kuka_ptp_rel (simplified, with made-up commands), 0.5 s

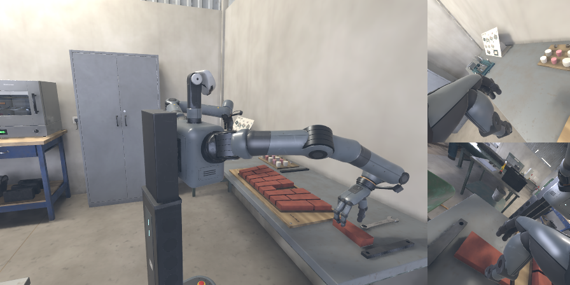R joints 85 75 -120 54 -52 103 1, 471 -487 63, -2 0 -100, -95 30 2, 69, tips 16 4 123, 27 90 125, 6 89 124, -13 40 67. L joints 109 104 -103 128 70 -87 99, 519 397 252, 1 0 -100, -57 -82 0, 64, tips 16 -6 123, 27 -87 125, 6 -87 125, -13 -40 67. Torso joints 631. Base. Camera -368 -863 530, 50 84 -22, 86 -51 1

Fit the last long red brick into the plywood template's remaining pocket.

R: PTP_REL {A1 -3.37, A2 -3.57, A3 0.31, A4 -5.86, A5 1.32, A6 -0.10, A7 -3.42}
R: GRIP(59.1)
R: SET_thumb({thumb_x 0.6, thumb_y 6.1, thumb_z 0.1})
R: SET_index({index_x 0.1, index_y -3.7, index_z 0.8})
R: SET_middle({middle_x 0.0, middle_y -4.1, middle_z 0.1})
L: PTP_REL {A1 -0.01, A2 -0.05, A3 0.00, A4 -0.03, A5 0.01, A6 0.00, A7 0.02}
L: GRIP(64.4)
